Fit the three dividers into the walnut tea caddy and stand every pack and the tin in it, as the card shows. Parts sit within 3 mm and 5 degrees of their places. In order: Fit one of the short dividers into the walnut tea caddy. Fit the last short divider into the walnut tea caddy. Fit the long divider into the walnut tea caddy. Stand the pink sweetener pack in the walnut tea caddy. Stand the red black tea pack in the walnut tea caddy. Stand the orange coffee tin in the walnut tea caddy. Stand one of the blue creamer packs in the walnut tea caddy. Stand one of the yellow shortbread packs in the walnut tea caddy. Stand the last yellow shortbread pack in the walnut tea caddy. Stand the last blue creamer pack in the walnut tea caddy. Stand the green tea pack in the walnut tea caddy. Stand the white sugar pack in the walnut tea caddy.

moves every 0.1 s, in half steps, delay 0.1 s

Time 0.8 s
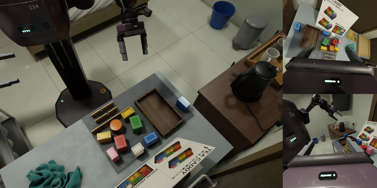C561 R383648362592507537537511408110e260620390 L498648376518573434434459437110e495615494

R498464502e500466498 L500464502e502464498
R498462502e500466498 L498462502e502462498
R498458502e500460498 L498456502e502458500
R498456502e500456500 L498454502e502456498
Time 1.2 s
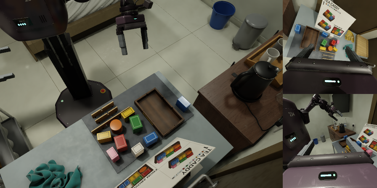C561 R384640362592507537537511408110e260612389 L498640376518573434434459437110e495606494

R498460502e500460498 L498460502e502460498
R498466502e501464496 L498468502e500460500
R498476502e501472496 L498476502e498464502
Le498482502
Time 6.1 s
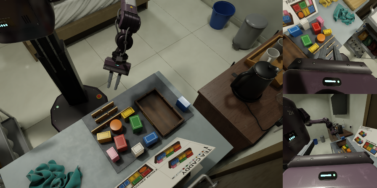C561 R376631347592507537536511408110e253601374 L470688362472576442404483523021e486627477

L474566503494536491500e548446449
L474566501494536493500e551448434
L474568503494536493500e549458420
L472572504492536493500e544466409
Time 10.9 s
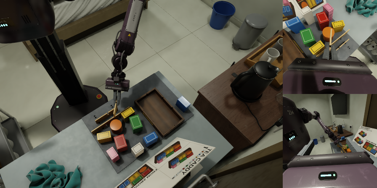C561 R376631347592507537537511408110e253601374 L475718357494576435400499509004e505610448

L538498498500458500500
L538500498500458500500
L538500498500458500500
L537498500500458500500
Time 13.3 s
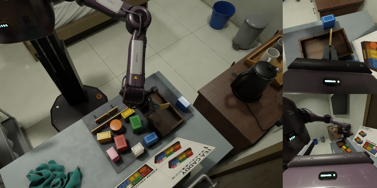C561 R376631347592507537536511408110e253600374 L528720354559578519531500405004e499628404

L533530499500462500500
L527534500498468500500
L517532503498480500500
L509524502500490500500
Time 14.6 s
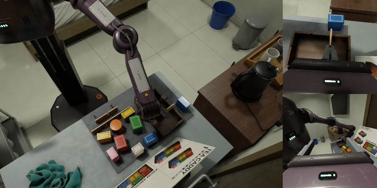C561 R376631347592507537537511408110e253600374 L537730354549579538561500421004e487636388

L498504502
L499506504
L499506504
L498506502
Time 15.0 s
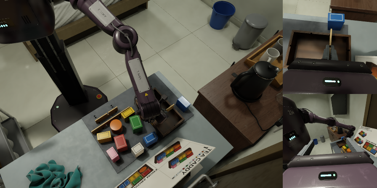C561 R376631347592507537537511408110e253600374 L537732354549579537561500421004e487637388

L501504504
L503502505
L501502504
L498502502502500498500
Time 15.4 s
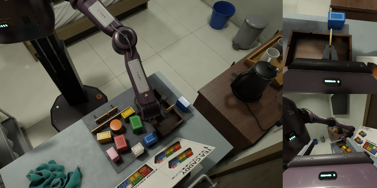C561 R376631347592507537537511408110e253600374 L538733354549579537561500421004e486637388

L498504502
L496506501503500495500
L496508501503500493500
L498508500503500495500
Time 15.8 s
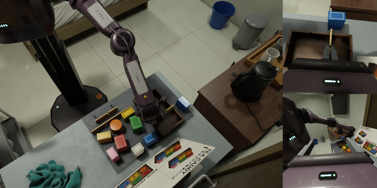C561 R376631347592507537537511408110e253600374 L537734354550577539561500421004e484639386

L498508502502500498500
L498508502
L498508502
L498510502
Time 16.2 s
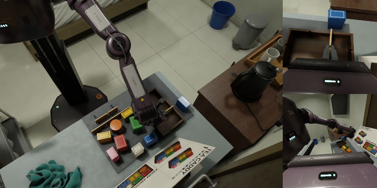C561 R376631347592507537537511408110e253600374 L537737354552575540561500421004e480641383

L498510502
L498508502
L498506502
L498506502
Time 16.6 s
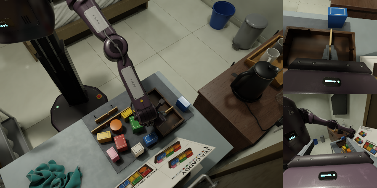C561 R376631347592507537537511408110e253600374 L537739354552576540561500421004e477642382

L498504502
hold
hold
L499498504
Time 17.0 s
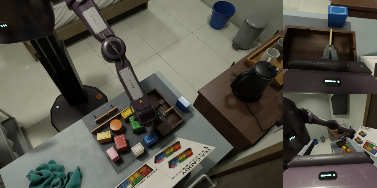C561 R376631347592507537537511408110e253600374 L537740354552575540561500421004e476643381

hold
hold
hold
hold
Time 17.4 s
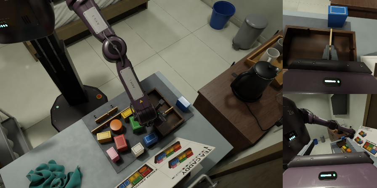C561 R376631347592507537537511408110e253601374 L537740354552575540561500421004e476643381

hold
hold
hold
L499498504500500500517
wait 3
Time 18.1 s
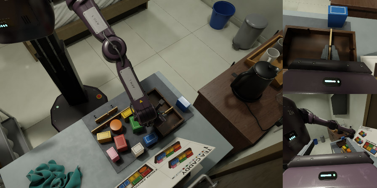C561 R376631347592507537537511408110e253600374 L537740354552575540561500421017e476643381

L497494503
L497478503
L498460502
L494450501500508500500
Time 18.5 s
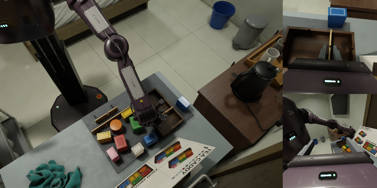C561 R376631347592507537537511408110e253600374 L537737353552575540561500421021e478642382

L486446503500518500500
L481452506500526500500
L472464504500532500500
L466478503500536500500
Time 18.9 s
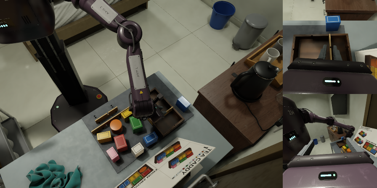C561 R376631347592507537537511408110e253600374 L534727353558575531548500412021e491634392

L464486502502538500500
L463490500502538500500
L463494500500538500500
L465496501500538498500
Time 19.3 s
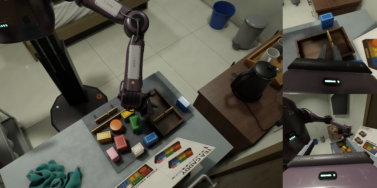C561 R376631347592507537537511408110e253601374 L526724353565575513520500402021e498630402

L468498503500538498500
L468498503500538500500
L467498501500538500500
L467498501500538500500
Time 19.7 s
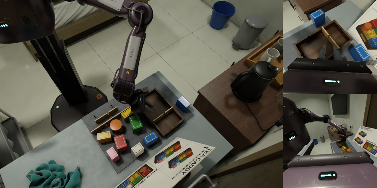C561 R376631347592507537537511408110e253601374 L518724353567574494491500400021e502627411

L467498501500540500500
L467500501498540500500
L469498500498538498500e511468530
L470498502498538498500
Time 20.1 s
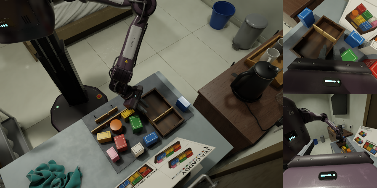C561 R376631347592507537537511408110e253601374 L511724353562574474462500408021e505621420

L469500500500540500500
L467500501500540500500e504488540
L467498501498540500500e501498545
L470498502498538500500e500500539
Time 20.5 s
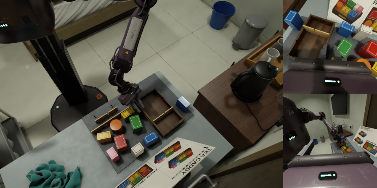C561 R376631347592507537537511408110e253601374 L504724353552574457437500423021e506616427

L469498500498540498500e498504539
L469500500498540498500e498504537
L470500502498540500500
L469498500498540500500
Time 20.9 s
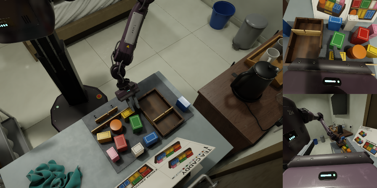C561 R376631347592507537537511408110e253601374 L498724353538573443417500445021e506617436

L467498501498538498500
L467500501498538500500
L468500503500538500500
L468498503500538500500
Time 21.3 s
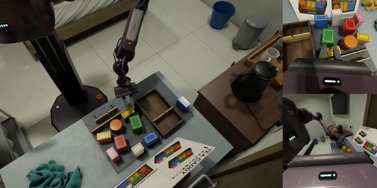C561 R376631347592507537537511408110e253601374 L491724353519572434404500472021e506615440

L468498503498538500500
L468498503498538500500
L466500503500540500500
L465500501500540500500
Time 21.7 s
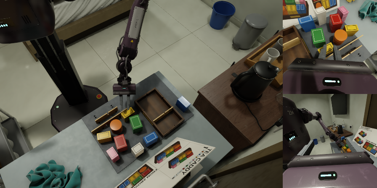C561 R376631347592507537537511408110e253601374 L484723353499572431400500501021e506614443

L466500503498538500500
L466498503498538500500
L464498504500538500500
L462498504500538500500
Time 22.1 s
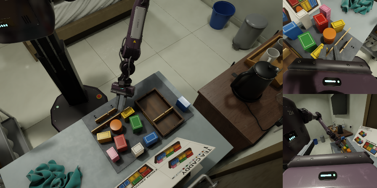C561 R376631347592507537537511408110e253601374 L476724353479571433405500530021e506613443

L462498504500538500500
L462500504500538502500
L462504504498538502500
L464510502498538500500e504506460
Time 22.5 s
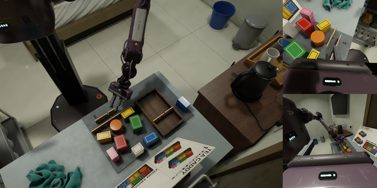C561 R376631347592507537537511408110e253601374 L468724353460571442418500557021e506614441

L466518503500538500500
L474522503500534500500
L485522505500526500500
L493514504500514500500
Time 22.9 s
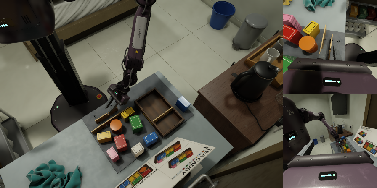C561 R376631347593507537536511408110e253601374 L462728354446571454436500577021e506616432

L497504503500506500500
hold
hold
hold
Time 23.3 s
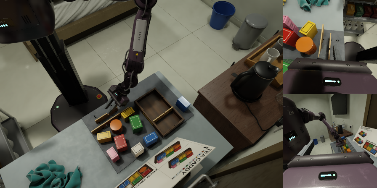C561 R376631347592507537537511408110e253601374 L461729354444571457440500580021e506617429

hold
L495512497
L489524494
L484534491
L483536489
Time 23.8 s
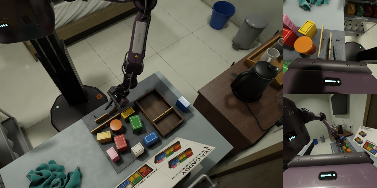C561 R376631347592507537537511408110e253601374 L460732353444571457440500580021e506619426

L486528493
L491518496
L496508499
hold
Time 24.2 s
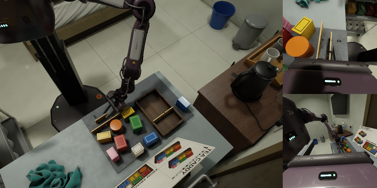C561 R376631347592507537536511408110e253601374 L457739351443570457440500580021e505624421

hold
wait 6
L498498502500500500479
hold
hold
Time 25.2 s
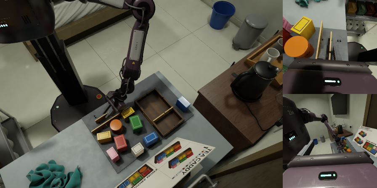C561 R376631347592507537537511408110e253601374 L457739351444571457439500580021e504624421

hold
hold
hold
L500490502
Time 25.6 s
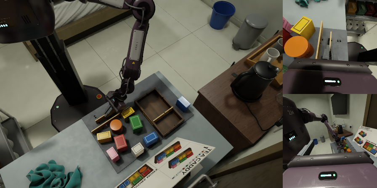C561 R376631347592507537537511408110e253601374 L457739351444571457439500580004e504624421

L501476504
L509456504
L524436507
L544430513500500500500
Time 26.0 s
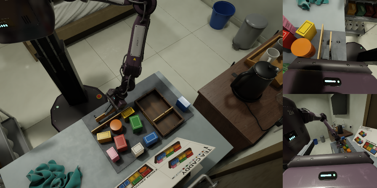C561 R376631347592507537537511408110e253601374 L459732351444571457439500579004e506621424

L567436518
L584450521502500500500
L595468525502500498500
L600482526502500498500
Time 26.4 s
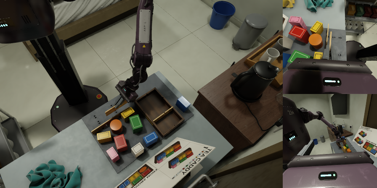C561 R376631347592507537537511408110e253601374 L475719356445571457439500579004e507613437

L603490525
L601496526502500498500
L601500526
L601502526502500498500
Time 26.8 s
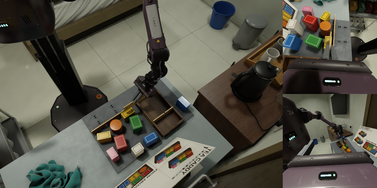C561 R376631347592507537536511408110e253601374 L498718361446573458439500579004e506611440

L600508526
L584522521502500498500
L558538514
L531540510
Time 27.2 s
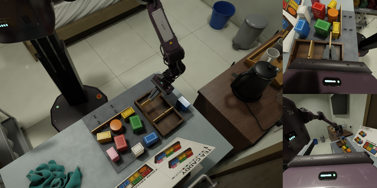C561 R377631347592507537536511408110e253601374 L518722366446573458439500579004e507614434

L511526506
L500512502
hold
hold
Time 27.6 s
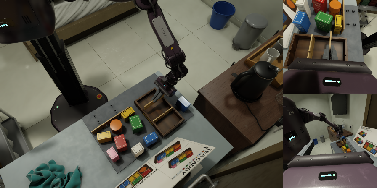C561 R377631347592507537536511408110e253601374 L521727367446574459439500579003e506619429

hold
hold
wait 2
L497496503
hold
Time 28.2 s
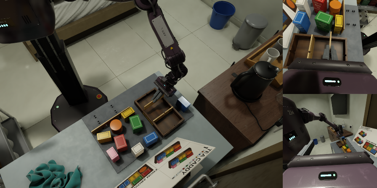C561 R377631347592507537537511408110e253601374 L521727367447574459439500579003e506619429

hold
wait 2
L496502501
L496504501
L498506500
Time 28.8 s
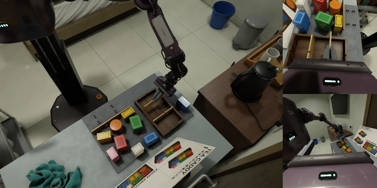C561 R376631347592507537537511408110e253601374 L521727367447574459439500579003e506619429

L498506500
L496506501
L496504501500500498500
L496502499
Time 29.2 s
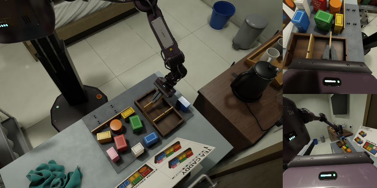C561 R377631347592507537537511408110e253601374 L521729367447574459439500579003e506620428

L496502499500500500500
L496502501
L498504500498500502500
L498506502497500505500
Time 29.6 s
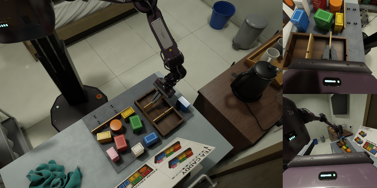C561 R376631347592507537537511408110e253601374 L520730367447574459439500579003e506621428

L498506502497500505500
L498506502497500503500
L498508502497500503500
L498508502
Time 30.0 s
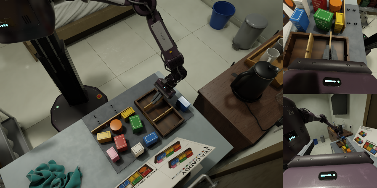C561 R377631347592507537536511408110e253601374 L521732367444571457439500579003e505624427

L498508502
L498508502
L498510502
L498508502
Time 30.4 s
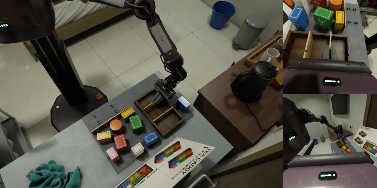C561 R376631347592507537536511408110e253601374 L521734367444570457439500579003e504627426

L498508500
L498508500
L496506501
hold
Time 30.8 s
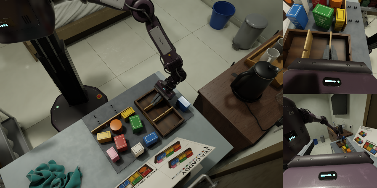C561 R376631347592507537537511408110e253601374 L521737367444570457439500579003e503629424

hold
hold
L498500502500500500519
hold
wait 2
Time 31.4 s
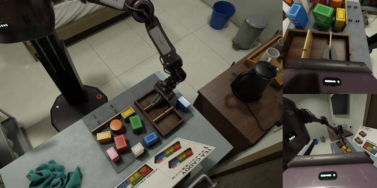C561 R376631347592507537537511408110e253601374 L521737367444571456439501579003e503629424

hold
hold
L498492502
L498474500
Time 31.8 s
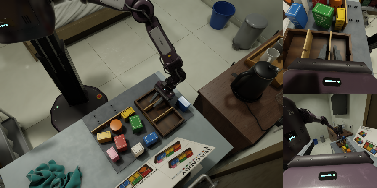C561 R377631347592507537537511408110e253601374 L521737367444571456439500579022e503629424

L491456498
L467448491502500498500
L441454484503500497500
L421474476505500495500e507458521
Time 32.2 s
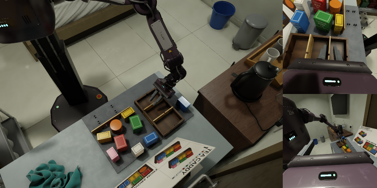C561 R377631347592507537537511408110e253601374 L518730366445571457439501579022e506621429

L410492472507502492500e502472510
L406498469506502491500
L406498469506500491500
L406498469507500492500
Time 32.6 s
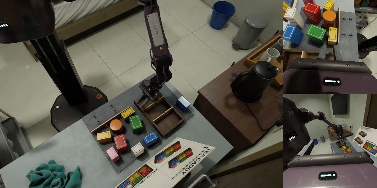C561 R376631347592507537537511408110e253601374 L500727359449576460439500579022e507614433

L407498468507500492500
L410498470507500492500
L418502472507500492500
L441512482
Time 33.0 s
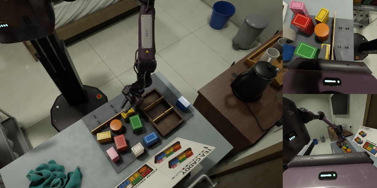C561 R376631347592507537537511408110e253601374 L480727352453581464439500579022e507614430

L467516491502500498500
L487510499
L496502501
hold
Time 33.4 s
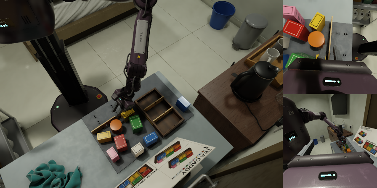C561 R376631347592507537537511408110e253601374 L471729349455583466439500579022e506616426

hold
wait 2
L500500502
hold
hold
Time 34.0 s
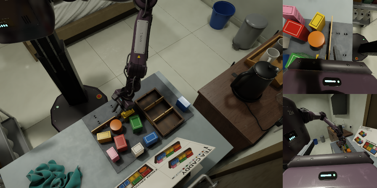C561 R376631347592507537537511408110e253601374 L471730349455583466439500579022e506616425

L500498502500500500490
hold
hold
hold
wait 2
